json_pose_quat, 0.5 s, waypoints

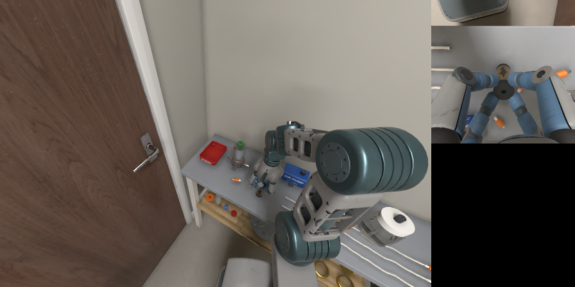R 450 128 83, 0 0 -100, 84 54 0, 26, tips 0 -21 157, 23 0 157, 0 24 157, -22 0 157. Base. Camera 17 190 722, 67 23 -71, 33 -95 0
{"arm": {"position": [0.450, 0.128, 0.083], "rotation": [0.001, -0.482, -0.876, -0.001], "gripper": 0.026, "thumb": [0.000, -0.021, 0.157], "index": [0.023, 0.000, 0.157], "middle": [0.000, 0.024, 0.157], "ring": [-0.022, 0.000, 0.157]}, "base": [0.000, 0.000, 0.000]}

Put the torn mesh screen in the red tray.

{"arm": {"position": [0.453, 0.133, 0.161], "gripper": 0.011, "thumb": [0.000, -0.012, 0.153], "index": [0.010, 0.000, 0.151], "middle": [0.000, 0.009, 0.151], "ring": [-0.010, 0.000, 0.151]}}
